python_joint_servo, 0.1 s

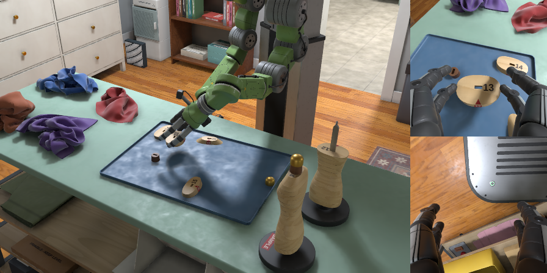R joints -9 -62 61 52 164 60 82, 179 -183 447, 0 0 -100, 0 100 0, 126, tips 18 -74 147, 18 74 147, -18 74 147, -18 -74 147. L joints 27 -23 81 53 81 -115 65, 555 247 855, 50 -51 -70, -72 -70 0, 93, tips 18 55 146, 18 -54 147, -18 -47 147, -18 47 147. Torso joints 580. Base. Camera 1110 1413 1627, -43 -74 -52, -86 51 -1
right.servo_j([-0.149, -1.079, 1.061, 0.910, 2.862, 1.044, 1.440])
right.gripper.move(0.126)
right.move_thumb(0.018, -0.074, 0.147)
right.move_index(0.018, 0.074, 0.147)
right.move_middle(-0.018, 0.074, 0.147)
right.move_ring(-0.018, -0.074, 0.147)
left.servo_j([0.472, -0.406, 1.421, 0.931, 1.414, -1.999, 1.136])
left.gripper.move(0.093)
left.move_thumb(0.018, 0.055, 0.146)
left.move_index(0.018, -0.054, 0.147)
left.move_middle(-0.018, -0.047, 0.147)
left.move_ring(-0.018, 0.047, 0.147)
torso.move(0.580)
base.move(0.000, 0.000, 0.000)

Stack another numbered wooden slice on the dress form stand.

left.servo_j([0.551, -0.447, 1.535, 0.938, 1.468, -2.089, 1.242])
left.move_index(0.018, -0.054, 0.146)
left.move_middle(-0.018, -0.037, 0.147)
left.move_ring(-0.018, 0.037, 0.147)
